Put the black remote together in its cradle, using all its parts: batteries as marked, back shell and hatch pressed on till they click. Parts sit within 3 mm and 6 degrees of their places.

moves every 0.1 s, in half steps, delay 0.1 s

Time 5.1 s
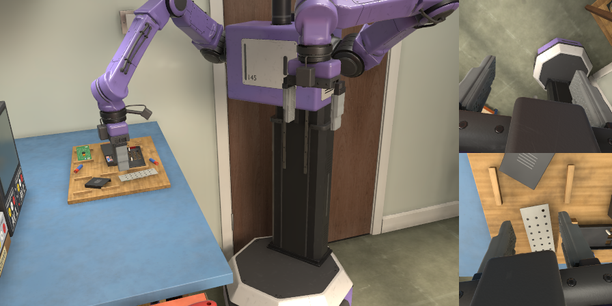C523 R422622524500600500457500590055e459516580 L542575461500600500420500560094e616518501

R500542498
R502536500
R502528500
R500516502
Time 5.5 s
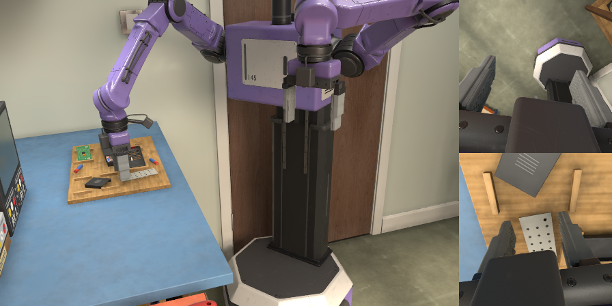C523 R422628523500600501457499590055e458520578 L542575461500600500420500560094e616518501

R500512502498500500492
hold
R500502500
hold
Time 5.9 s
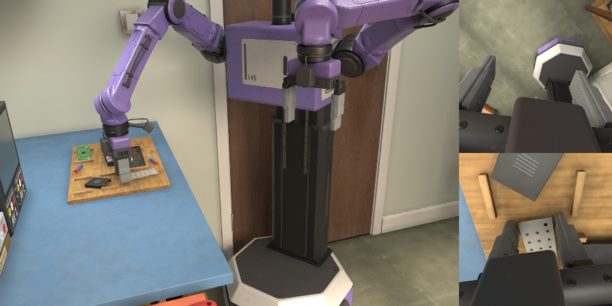C523 R423631523499600500457500590047e457521577 L542575461500600500420500560094e616518501

R500498500500500500489
R500500500
R500500500500500500493
hold
R500496500
R500482500
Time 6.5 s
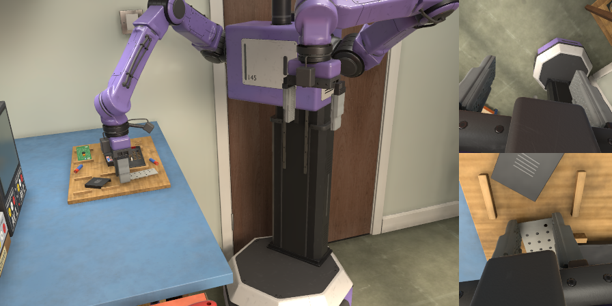C523 R423631523499600500457500590040e457521577 L542575461500600500420500560094e616518501

R500466502500496500500
R496446513500480500500
R493438530502458500500
R486448549502430500500
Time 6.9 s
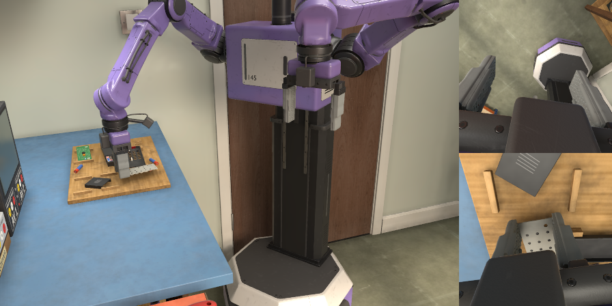C523 R422626524499600500454500589040e458518579 L542575461500600500420500560094e616518501

R484470568502406498500
R481490576502390498500
R479500579500384498500
R481506576500386500500
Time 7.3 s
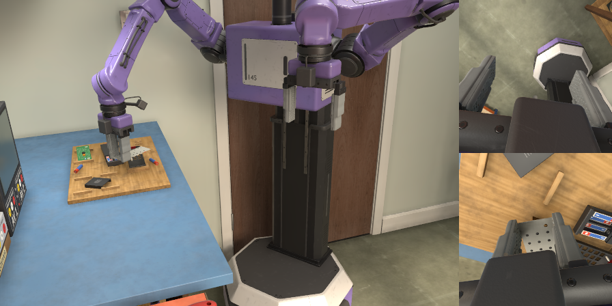C523 R420619534500600500417500556040e452511590 L542575461500600500420500560094e616518501

R482506570500394500500
R486506557502414502500e459502564
R489504543502436500500e468504550
R493502528500458500500
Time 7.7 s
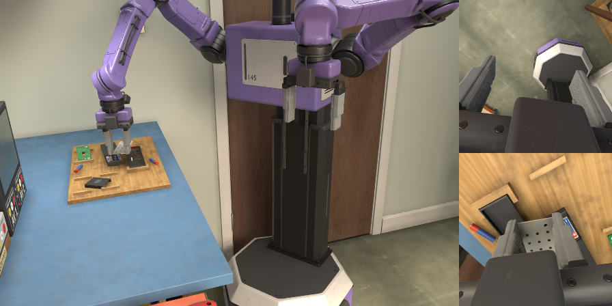C523 R416620546500600499400500495040e444509603 L542575461500600500420500560094e616518501

R495500519500474500500
R498500511500486500500
R499500506502492500500
hold
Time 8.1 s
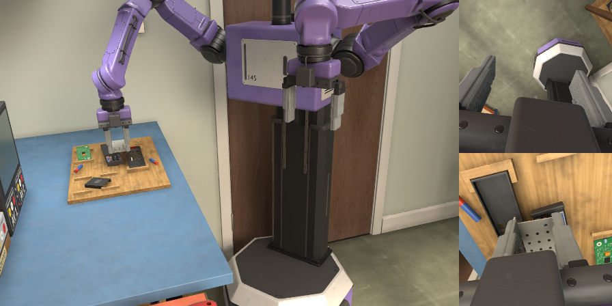C523 R415621550500600499403500474040e441510608 L542575461500600500420500560094e616518501

R500500502500498500500
hold
hold
R500500500
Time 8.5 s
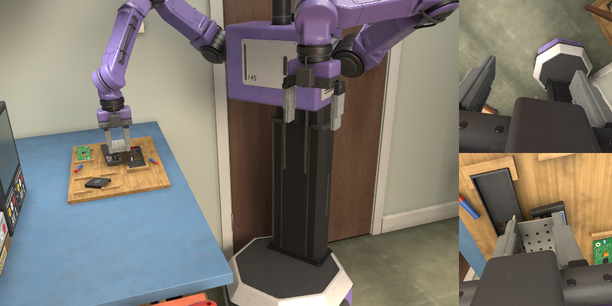C523 R415621551500600500404500472040e441510608 L542575461500600500420500560094e616518501

hold
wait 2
R515502505
R528504509
R543508513502500502500
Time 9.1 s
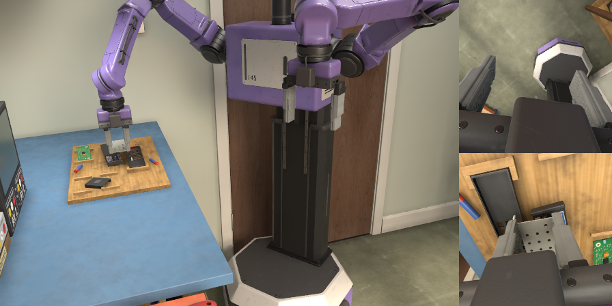C523 R416621551500600500404500472040e441510608 L542575461500600500420500560094e616518501

R547512514
R543516513
R532518511
R519518507
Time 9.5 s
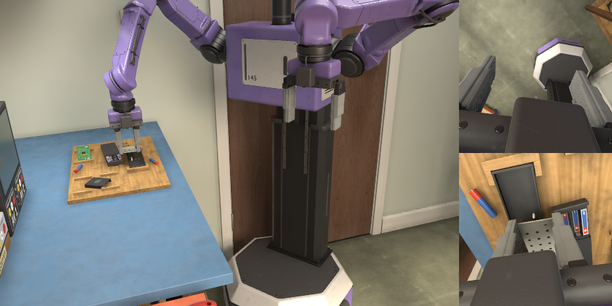C523 R423623553499600501404500472040e444507607 L542575461500600500420500560094e616518501

R509518503
R504518501
R502516500
R500510500
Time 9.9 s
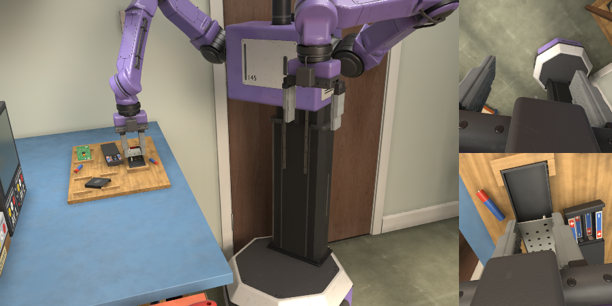C523 R426626554500600501404500472040e444508605 L542575461500600500420500560094e616518501

R500506500
R500504500
R500502500500500500510
R500502500500500500509
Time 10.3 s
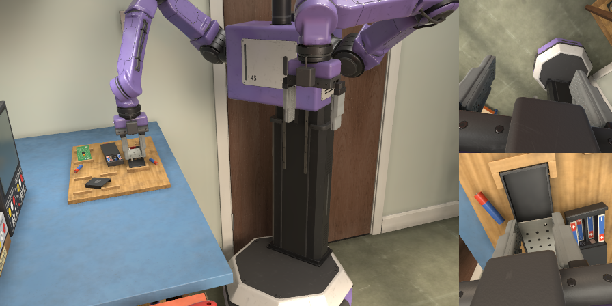C523 R426627554500600501404500472040e444508604 L542575461500600500420500560094e616518501

hold
hold
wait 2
R500482500
R496466503
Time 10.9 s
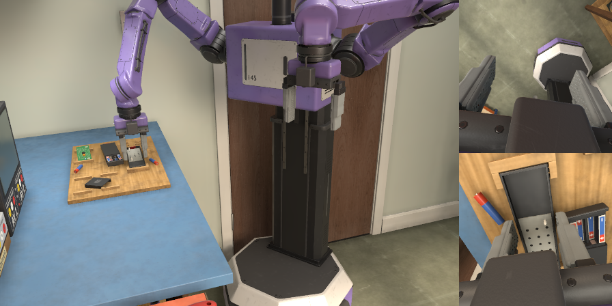C523 R426628554500600501404500472049e444509604 L542575461500600500420500560094e616518501

R475448510500498500500
R447446523502498500500
R413462538504496501500
R389484548506496501500
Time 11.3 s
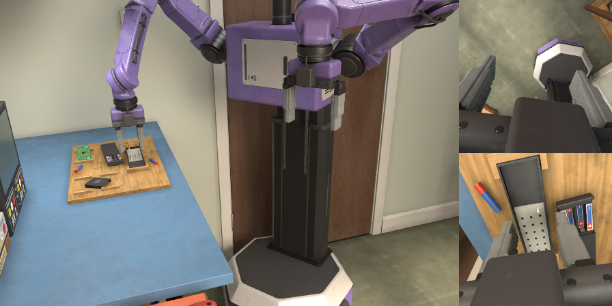C523 R422620555499600501404500472049e444506610 L542575461500600500420500560094e616518501

R375502552508494501500
R373510553508494501506e450546527
R375512552509494503500e453548522
R383512551507494503500
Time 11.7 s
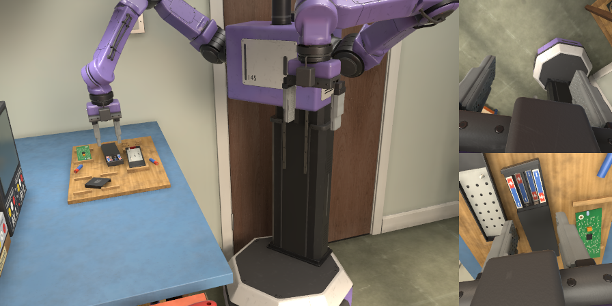C523 R402619563500600505405501469055e437511616 L542575461500600500420500560094e616518501

R402510544507496503500
R425508534504496501500
R451504521
R470502511502498502500
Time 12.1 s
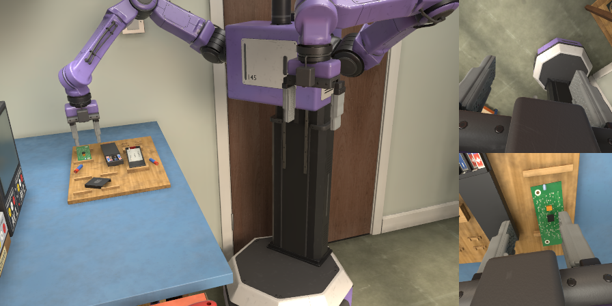C523 R384621571499600509406502466055e431518618 L542575461500600500420500560094e616518501

R483500505
R490500504
hold
R496500503
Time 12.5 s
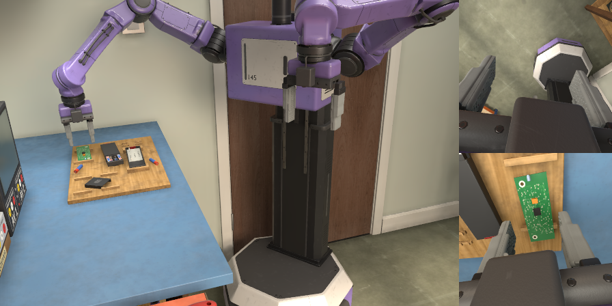C523 R380621573498600510406502465055e430520618 L542575461500600500420500560094e616518501

R498500500
hold
hold
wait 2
R500512502
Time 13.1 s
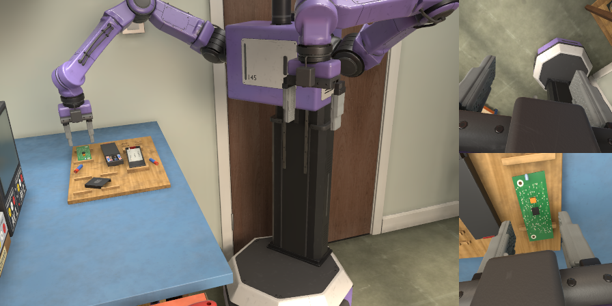C523 R380621573498600510406502465055e429520618 L542575461500600500420500560094e616518501

R500524502500500502500
R499538504
R499540504
R499536504
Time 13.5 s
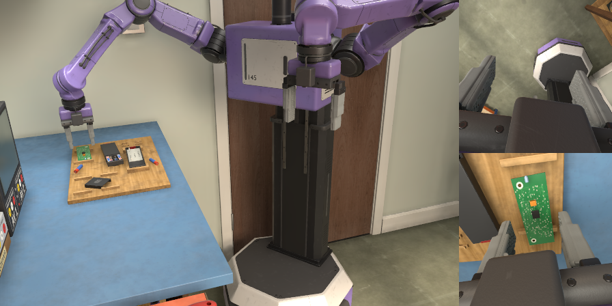C523 R379624573497599510406501465055e429522617 L542575461500600500420500560094e616518501

R500526502
R500518502
R500512500500500500492
hold
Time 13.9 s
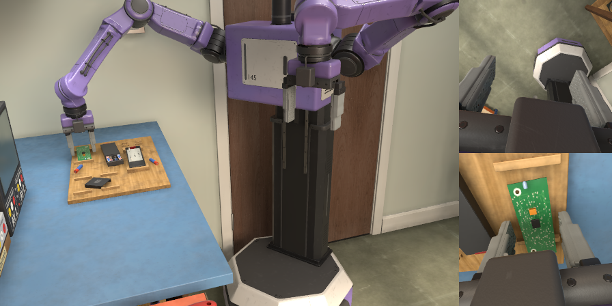C523 R379630574497599510406501465055e428524616 L542575461500600500420500560094e616518501

hold
hold
R500500502500500500488
hold
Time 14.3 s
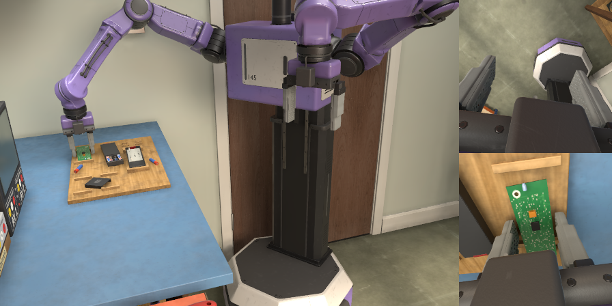C523 R379631574497599510406501465047e428525616 L542575461500600500420500560094e616518501

hold
hold
R500496500500500500493
R500484500500500500504
R502466500500504500500
